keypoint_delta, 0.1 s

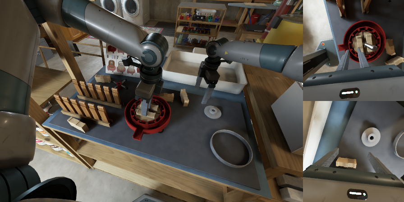R 274 491 529, 0 100 0, 3 0 -100, 120. L -24 409 346, -11 99 5, 32 -2 95, 32. Base. Head 17 46. Camera 582, 0 72 69, 100 0 0

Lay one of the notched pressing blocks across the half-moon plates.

R445498517500500500500500500 L433476503505502496502501497 B500500500
